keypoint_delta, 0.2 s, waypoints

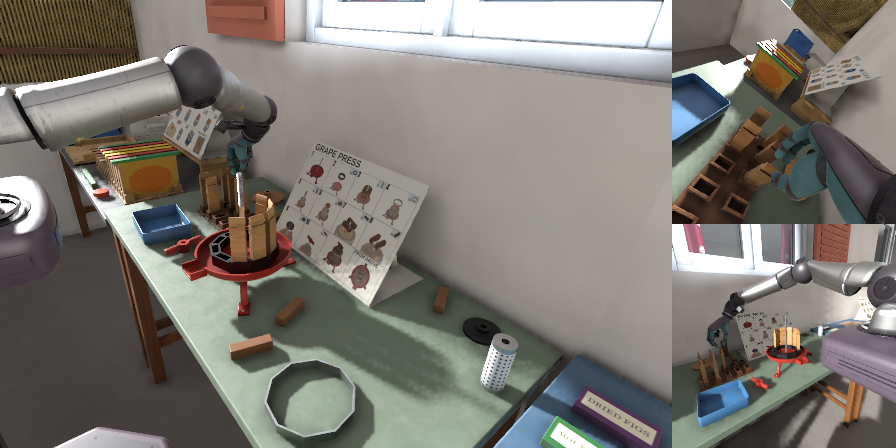R -272 411 1117, -3 100 3, -65 -4 76, 17, tips 15 30 124, 24 63 125, 7 63 125, -10 40 66, -22 39 60. Base. Camera 569, 2 46 89, 100 -5 0

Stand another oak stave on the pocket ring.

R501520499496501504502501497t500502500i500498500m500498500r500500499l500500500 B500500500
